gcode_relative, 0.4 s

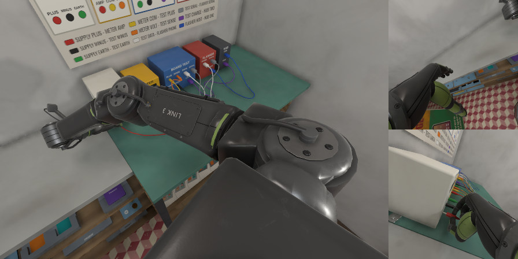R 604 -226 35, 26 -42 -87, -21 -90 38, 0, tips 18 36 106, 19 55 108, 6 45 63, -10 44 55, -22 42 51. L 332 328 258, 0 0 -100, -100 0 0, 96, tips 15 12 123, 21 -106 124, 4 -106 125, -13 -107 122, -28 -104 102. Base. Head -50 51. Camera 71 -55 571, 40 -48 -78, -77 -64 0

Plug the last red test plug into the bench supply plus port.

T1 G91 G1 X0.0 Y-0.3 Z1.2 A0.4 B1.2 C-0.3 S0.0
T1 M100 (thumb) 0.2 3.0 -2.5
T1 M100 (index) 0.4 -2.7 -2.5
